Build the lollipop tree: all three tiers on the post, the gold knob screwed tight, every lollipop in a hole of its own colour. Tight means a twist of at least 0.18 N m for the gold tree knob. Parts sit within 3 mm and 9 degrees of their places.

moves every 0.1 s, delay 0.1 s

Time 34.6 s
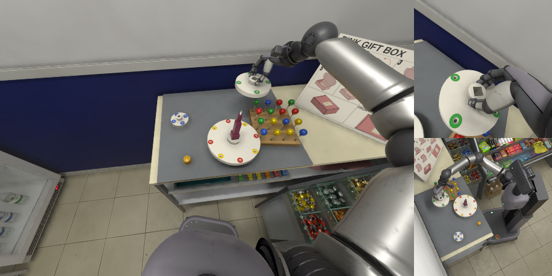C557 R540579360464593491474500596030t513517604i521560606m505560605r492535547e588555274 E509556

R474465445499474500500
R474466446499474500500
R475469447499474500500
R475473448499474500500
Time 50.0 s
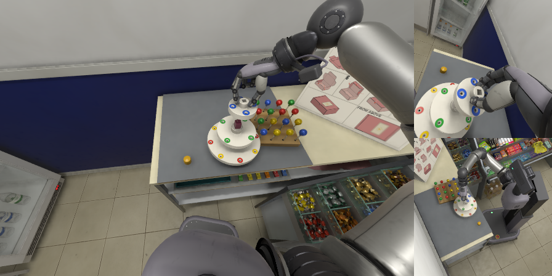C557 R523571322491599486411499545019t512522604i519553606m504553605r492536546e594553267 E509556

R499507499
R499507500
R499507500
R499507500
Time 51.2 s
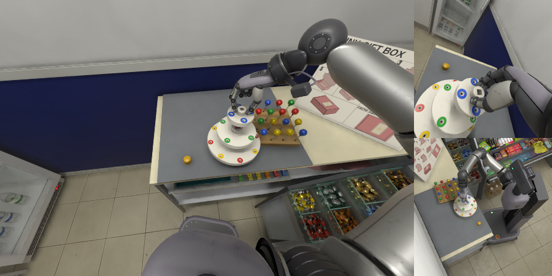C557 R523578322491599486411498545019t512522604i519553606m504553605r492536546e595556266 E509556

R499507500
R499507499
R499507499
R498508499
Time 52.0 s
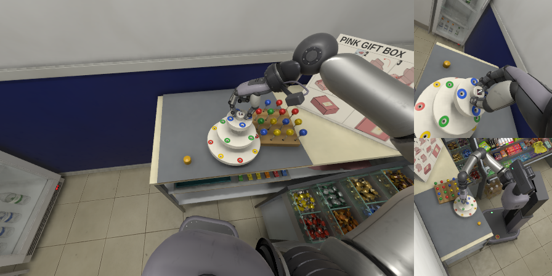C556 R523583323491599486411498545018t512522604i519553605m504553605r492536546e596557266 E509556

R499499500
hold
hold
hold
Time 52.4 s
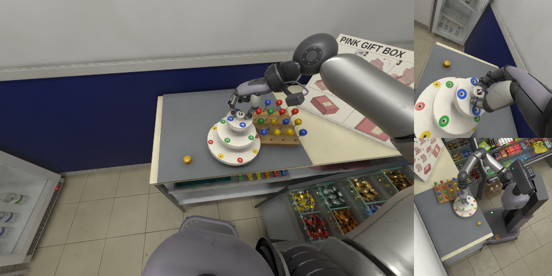C557 R524582323491599486411498545019t512522604i520553605m506554605r492536546e596557266 E509556

hold
hold
Rt500510497i499495498m500495498
R499497500t500502500i500499500m500499500
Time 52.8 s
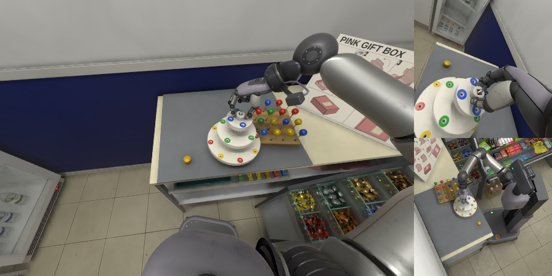C557 R524582322491599486411499545019t512522604i520553605m506554605r492536546e596557266 E509556

R499489501t500499500i500501500m500501500
R498480501t500498500i500502500m500502500
R489473498502501499500t500497500i500503500m500503500
R476474494503501498500t500501500i500499500m500500499
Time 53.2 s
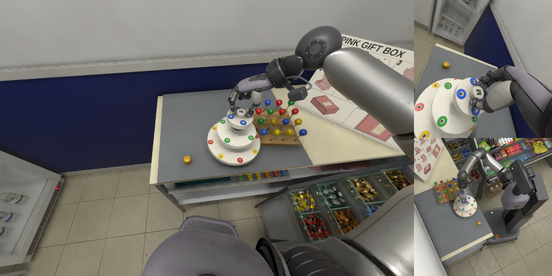C557 R522577323492599487411498545025t512519604i520556606m506557605r492536546e595555267 E509556

R463493488504502497500t500494500i500508500m500507500r500499502
R455516483504502497500t501493500i500510500m500509500r500498505
R453536481504502498500t501494500r500498506e492499510
R454546481504502498500r500498505e491501513
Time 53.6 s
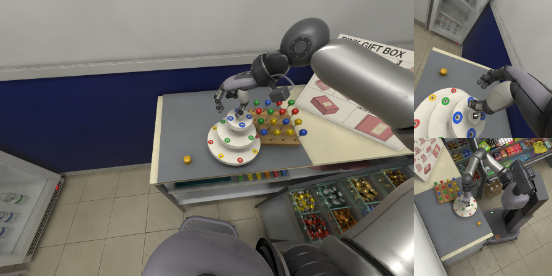C557 R511579319495599491412500547039t512514605i520564606m506564605r492534551e592551269 E509556

R455551481504502498500r500499504e487502517
R456553482504502498500m499501500
R456554482504501498500
R457554482503501498500r500500501
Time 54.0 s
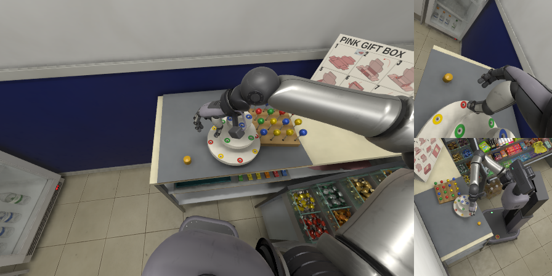C557 R497596313497600495413500549041t513513604i520566606m505566605r492533555e587551275 E509556

R458554482503501498500e468495527
R461552483503502498500e463500529
R468545486503502498500
R476535489503501499500
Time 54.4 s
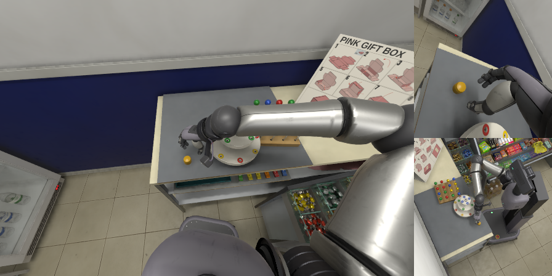C557 R484614308500600498414501551041t513513604i520566606m505566605r492533555e576550284 E509556

R486521493
hold
R497503499
hold
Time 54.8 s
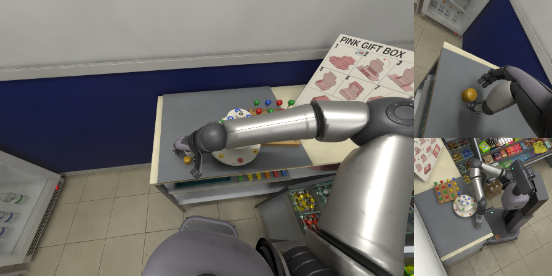C557 R481619307500600500414500551041t513513604i520566606m505566605r492533555e572551287 E509556

hold
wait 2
R500508500
R500515500t500501500i500499500
R500519500t500506500i500496500m500498500
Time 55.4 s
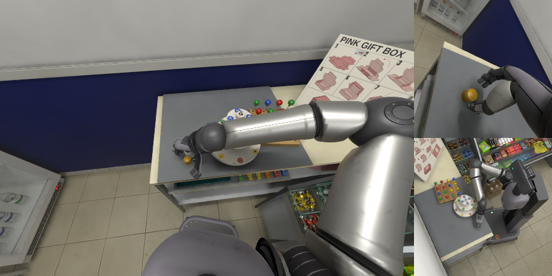C557 R481620307500600500414500551041t513513604i520566606m505566605r492533555e572552288 E509556

R500517500t500504500m500497500
R500513500t500505500i500494500m500495500
Rt500504500i500494500m500495500
Rt500504500i500494500m500495500
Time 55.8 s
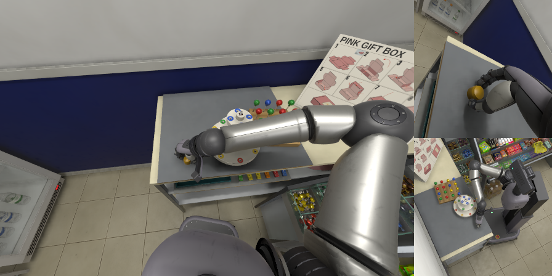C557 R481626307500600500414500551029t513518605i520559606m505561605r492533555e571555289 E509556

R499501499t500504500i500493500m500495500
Rt500502500i500495500m500495500
Rt500499500i500499499m500495500
Rt500502500i499496499m501500500
